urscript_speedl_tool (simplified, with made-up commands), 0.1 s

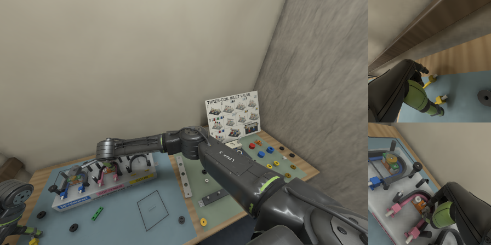R -340 527 336, 0 100 0, -69 0 72, 2, tips 17 34 124, 16 57 125, 7 44 63, -10 42 57, -22 41 52. L -550 579 62, 14 98 -10, 61 0 80, 62, tips 15 6 124, 15 -99 126, 6 -44 74, -10 -40 66, -21 -39 59. Base. Camera 1454, 0 61 79, 100 0 0

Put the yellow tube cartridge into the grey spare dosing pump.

right: speedl(in_tool([0.000, 0.000, 0.000, 0.00, 0.00, 0.00]), a=5)
right: rq_move(255)
right: set_thumb([-0.025, -0.166, 0.079])
right: set_index([-0.039, 0.160, 0.080])
right: set_middle([0.000, 0.000, 0.000])
right: set_ring([0.001, -0.009, -0.004])
right: set_little([0.000, 0.000, 0.000])
left: speedl(in_tool([0.004, -0.003, 0.045, 0.00, 0.00, 0.00]), a=5)
left: rq_move(106)
left: set_thumb([0.000, 0.030, 0.010])
left: set_index([0.000, -0.020, 0.010])
left: set_middle([0.000, 0.000, 0.000])
left: set_ring([0.000, 0.000, 0.000])
left: set_little([0.000, 0.000, 0.000])
set_base([0.000, 0.000, 0.00])
